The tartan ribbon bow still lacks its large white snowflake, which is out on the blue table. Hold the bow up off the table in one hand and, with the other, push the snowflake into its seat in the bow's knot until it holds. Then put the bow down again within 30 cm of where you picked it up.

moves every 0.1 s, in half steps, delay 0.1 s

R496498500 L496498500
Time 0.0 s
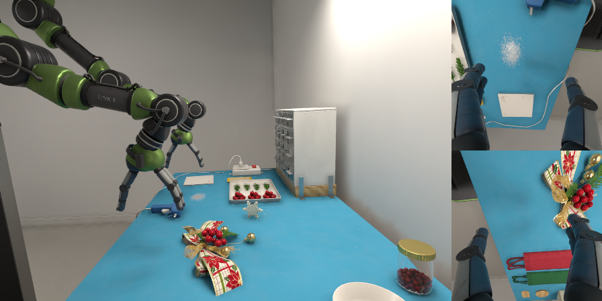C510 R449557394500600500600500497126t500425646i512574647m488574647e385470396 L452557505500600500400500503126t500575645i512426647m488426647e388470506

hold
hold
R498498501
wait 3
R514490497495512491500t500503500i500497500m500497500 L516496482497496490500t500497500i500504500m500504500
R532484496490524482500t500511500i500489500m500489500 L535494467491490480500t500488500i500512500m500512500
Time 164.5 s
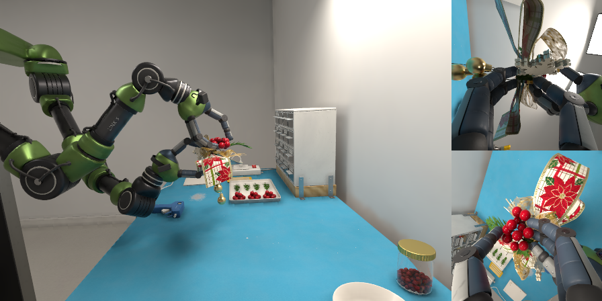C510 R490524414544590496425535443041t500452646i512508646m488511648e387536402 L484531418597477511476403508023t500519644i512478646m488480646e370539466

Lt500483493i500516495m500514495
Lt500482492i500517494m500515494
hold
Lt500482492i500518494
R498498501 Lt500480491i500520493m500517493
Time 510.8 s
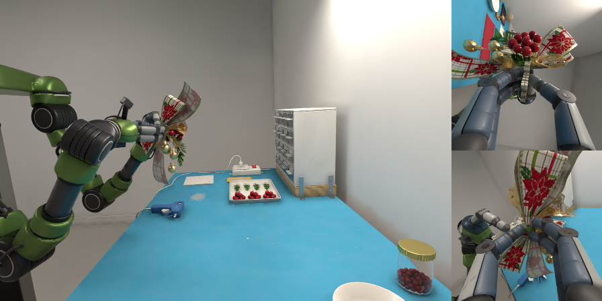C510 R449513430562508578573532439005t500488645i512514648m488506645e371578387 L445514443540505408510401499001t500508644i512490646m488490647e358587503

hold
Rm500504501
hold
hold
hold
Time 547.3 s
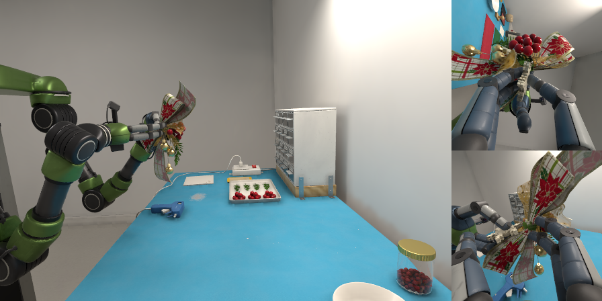C510 R447513432579498561561505421090t500407635i512521650m488506647e363584391 L445514443540505408510400499000t500507644i512490647m488489647e358587503

Ri500516500m500507498
Ri500510500m500506499
Ri500498500m500502501
Ri500494499m500498502
Ri500494498m500496502
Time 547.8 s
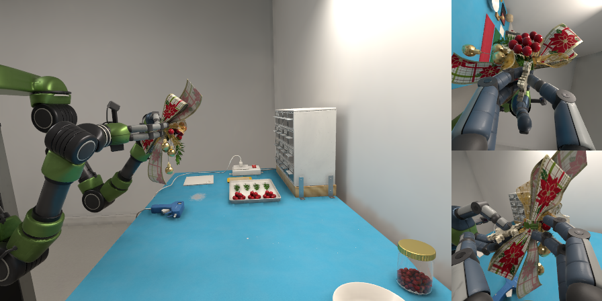C510 R447513432579498561561505421099t500407635i512534651m488512645e363584391 L445514443540505408510401499000t500507644i512490647m488489647e358587503

Ri500497497
Ri500499498
hold
hold
hold
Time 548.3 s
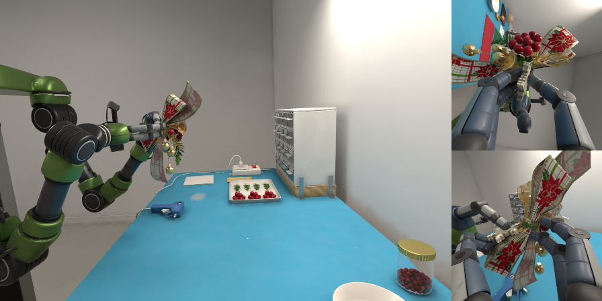C510 R447513432579498561561505421095t500407635i512529648m488509647e363584391 L445514443540505409510401499000t500507643i512490647m488489647e358587503

hold
hold
hold
Rm500498499
hold
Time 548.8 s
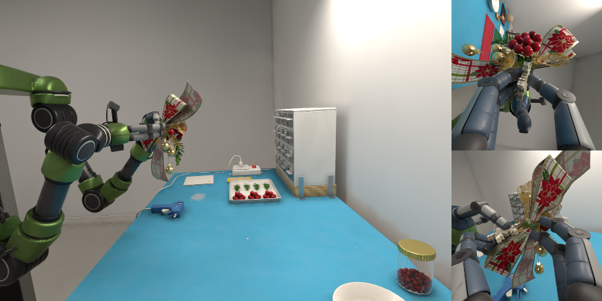C510 R447513432579498561561505421095t500407635i512529648m488509647e363584391 L445514443540505409510401499000t500507643i512490647m488489647e358587503

Rm500497498
hold
hold
Rm500499500
Rm500500501
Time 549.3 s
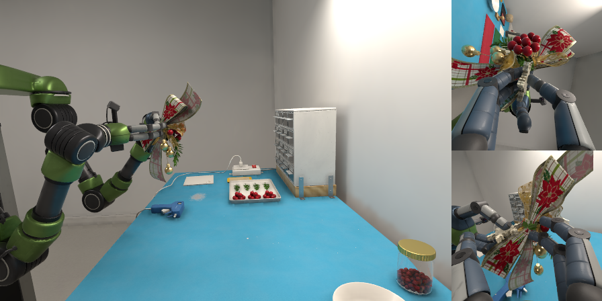C510 R447513432579498561561505421094t500407635i512529648m488507645e363584391 L445514443540505409510401499000t500507643i512490647m488489647e358587503

Rm500501502
Rm500501503
Rm500501502
Rm500501501
Rm500500499
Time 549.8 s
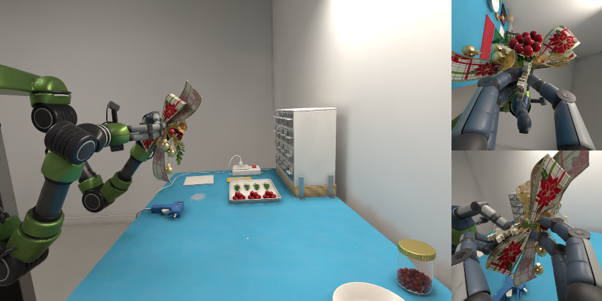C510 R447513432579498561561505421095t500407635i512529648m488509648e363584391 L445514443540505409510401499000t500507643i512490647m488489647e358587503

Rm500500498
Rm500500497
Rm500500497
Rm500499497
Rm500499500
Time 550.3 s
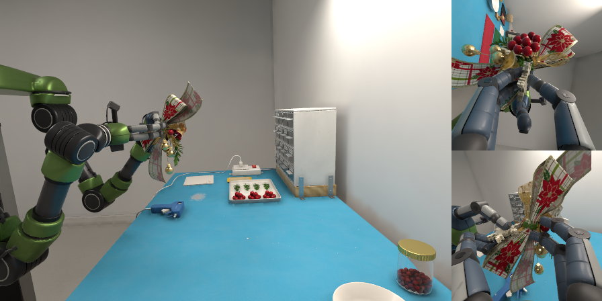C510 R447513432579498561561505421095t500407635i512529648m488508645e363584391 L445514443540505409510401499000t500507644i512490647m488489647e358587503

Rm500500502
hold
Ri500500499
hold
hold
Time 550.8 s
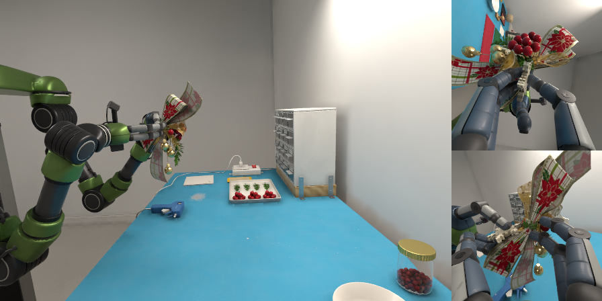C510 R447513432579498561561505421095t500407635i512529647m488508646e363584391 L445514443540505409510401499000t500507644i512490647m488489647e358587503

hold
hold
hold
hold
R500498500502490504500
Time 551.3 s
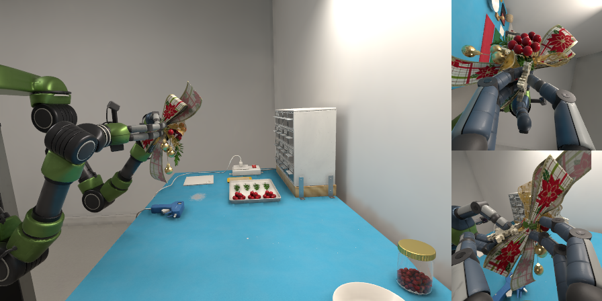C510 R447513432579498561561505421095t500407635i512529647m488508646e363584391 L445514443540505409510401499000t500507644i512490647m488489647e358587503

R499498498501478506500
R500498496503470510500
R502496495503466510500
R502496495504466511500m500499500
R502496495503464510500
